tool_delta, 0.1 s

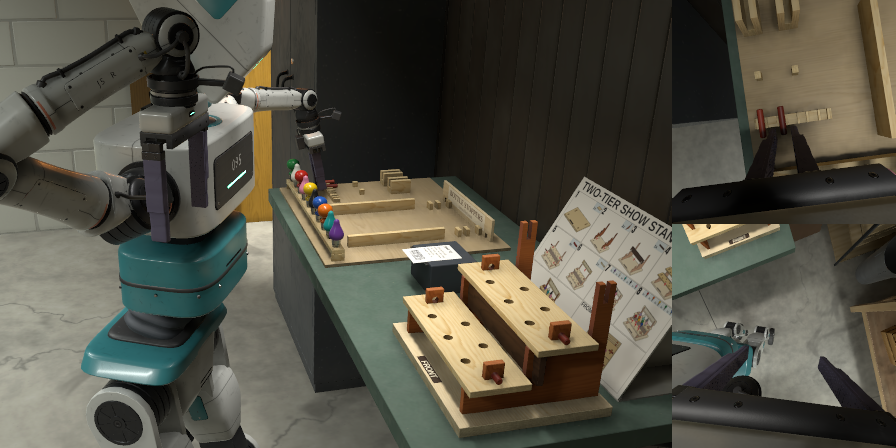R -216 415 1056, 0 100 0, -23 0 -97, 128. L -31 749 2178, 19 98 5, 25 0 -97, 26. Base. Camera 786, 1 37 93, 100 -2 0

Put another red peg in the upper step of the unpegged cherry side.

R500500500 L500500499500500500474 B500500500
